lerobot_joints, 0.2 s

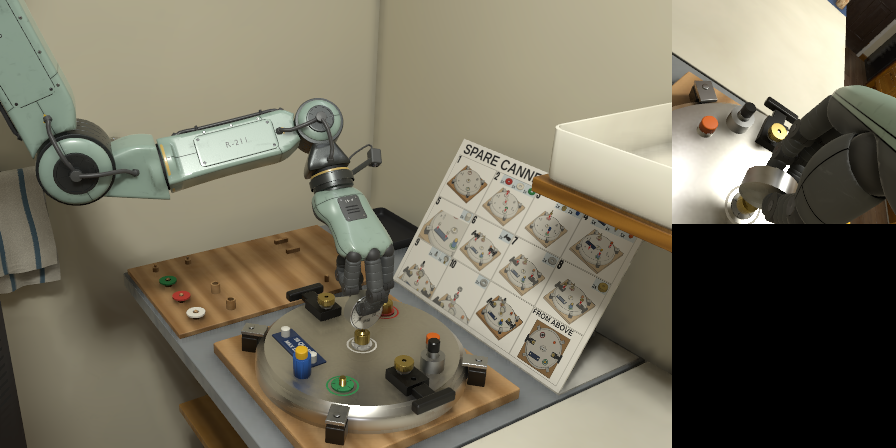R joints 64 14 87 -36 -93 75, 205 -513 140, 0 1 -100, -80 -60 0, 16, tips 20 38 148, 31 73 151, 8 75 149, -13 48 78. Torso joints 816. Base. Camera -764 -607 696, 90 13 -41, 15 -99 3
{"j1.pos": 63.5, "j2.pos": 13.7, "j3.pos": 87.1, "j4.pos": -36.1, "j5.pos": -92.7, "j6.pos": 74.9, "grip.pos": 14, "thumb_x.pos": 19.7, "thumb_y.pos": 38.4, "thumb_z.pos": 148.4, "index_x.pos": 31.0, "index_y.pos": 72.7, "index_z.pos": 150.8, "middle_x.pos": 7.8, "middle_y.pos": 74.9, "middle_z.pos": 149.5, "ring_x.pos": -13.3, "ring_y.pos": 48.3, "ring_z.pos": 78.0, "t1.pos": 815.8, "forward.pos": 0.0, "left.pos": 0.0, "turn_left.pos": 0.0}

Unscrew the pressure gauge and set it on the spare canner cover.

{"j1.pos": 65.9, "j2.pos": 8.8, "j3.pos": 93.5, "j4.pos": -31.4, "j5.pos": -82.7, "j6.pos": 58.2, "grip.pos": 0, "thumb_x.pos": 20.8, "thumb_y.pos": 51.8, "thumb_z.pos": 144.4, "index_x.pos": 29.7, "index_y.pos": 62.1, "index_z.pos": 147.8, "middle_x.pos": 7.7, "middle_y.pos": 69.9, "middle_z.pos": 147.7, "ring_x.pos": -13.3, "ring_y.pos": 48.3, "ring_z.pos": 74.2, "t1.pos": 815.8, "forward.pos": 0.1, "left.pos": 0.0, "turn_left.pos": 0.0}
